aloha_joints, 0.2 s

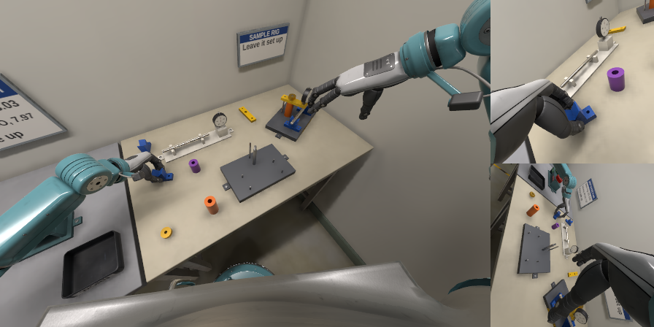R joints 58 58 -18 122 87 -89 -26, 458 -260 1063, 29 -11 -95, 34 94 0, 96, tips 15 -12 123, 21 106 124, 4 106 125. L joints 23 53 -28 120 37 -64 50, 481 254 825, 0 -24 -97, -100 -3 0, 19, tips 15 -28 124, 21 -62 125, 4 -63 125. Torso joints 265. Base. Head -6 55. Camera 157 -7 1309, 57 -6 -82, -10 -99 0
[0.407, 0.932, -0.489, 2.090, 0.651, -1.112, 0.869, 0.20, 0.015, -0.028, 0.124, 0.021, -0.062, 0.125, 0.004, -0.063, 0.125, 1.018, 1.009, -0.323, 2.138, 1.523, -1.561, -0.447, 1.00, 0.015, -0.012, 0.123, 0.021, 0.106, 0.124, 0.004, 0.106, 0.125, 0.265, 0.000, 0.000, 0.000, -0.105, 0.955]

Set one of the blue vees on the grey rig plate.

[0.457, 0.938, -0.483, 2.135, 0.693, -1.169, 0.863, 0.04, 0.017, -0.047, 0.119, 0.020, -0.051, 0.122, 0.004, -0.056, 0.123, 1.016, 1.009, -0.322, 2.138, 1.523, -1.560, -0.448, 1.00, 0.015, -0.012, 0.123, 0.021, 0.106, 0.124, 0.004, 0.106, 0.125, 0.266, 0.000, 0.000, 0.000, -0.105, 0.955]
